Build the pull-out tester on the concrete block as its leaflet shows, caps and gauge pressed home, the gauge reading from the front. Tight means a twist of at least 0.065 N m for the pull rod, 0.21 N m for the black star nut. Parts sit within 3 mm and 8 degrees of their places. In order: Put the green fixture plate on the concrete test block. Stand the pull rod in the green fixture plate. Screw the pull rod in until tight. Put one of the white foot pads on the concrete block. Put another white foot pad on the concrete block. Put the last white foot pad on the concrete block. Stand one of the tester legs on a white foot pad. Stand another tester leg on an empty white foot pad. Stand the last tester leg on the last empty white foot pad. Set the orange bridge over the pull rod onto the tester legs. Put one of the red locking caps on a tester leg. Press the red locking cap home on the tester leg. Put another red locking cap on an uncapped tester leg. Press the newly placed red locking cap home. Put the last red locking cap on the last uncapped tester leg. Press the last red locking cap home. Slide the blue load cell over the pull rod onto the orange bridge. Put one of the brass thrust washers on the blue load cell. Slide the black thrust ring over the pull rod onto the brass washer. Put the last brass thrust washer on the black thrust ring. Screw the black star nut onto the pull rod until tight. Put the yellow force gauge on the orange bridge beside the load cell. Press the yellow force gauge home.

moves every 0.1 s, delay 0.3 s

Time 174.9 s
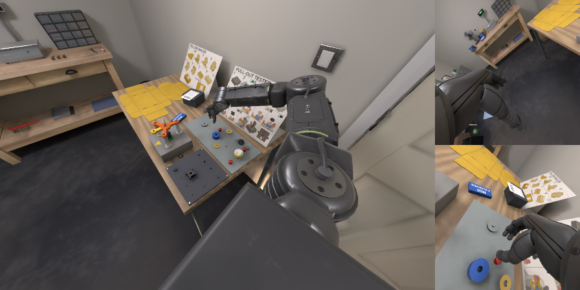C549 R503622408499600500467500594030t513518604i520561605m505561605r492534556l482533550e568551343 L388559269500600500575500433081t513510603i518411604m503410605r489410602l476412586e400515176 E452549

R505520501
R502511499
hold
hold
hold
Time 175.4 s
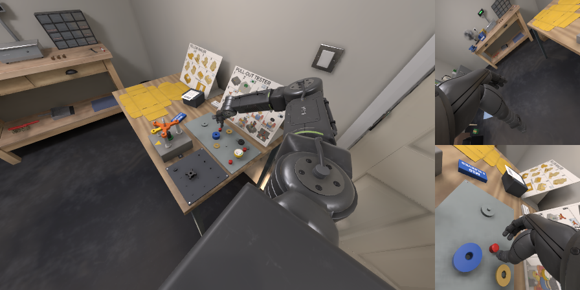C549 R509632410500600500469500595030t513518604i520561605m505561605r492534556l482533550e567552344 L388559269500600500575500433081t513510603i518411604m503410605r489410602l476412586e400515176 E452549

R500499499
hold
hold
hold
R499499499
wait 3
R500505498
R501512497500501500500
